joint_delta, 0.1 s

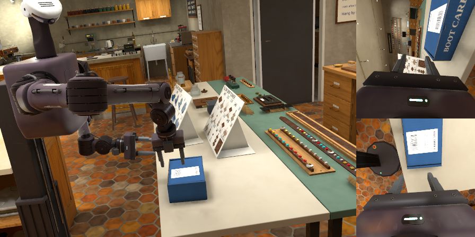R joints 97 43 -107 107 -63 6 64, 467 -115 181, 4 25 -97, 100 -1 4, 64. L joints -17 32 -66 120 69 -2 -87, 376 99 162, 99 -1 -14, -14 1 -99, 50. Torso joints 859. Base. Camera 548 -1204 687, -4 95 -30, 99 0 -11

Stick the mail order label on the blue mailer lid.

done
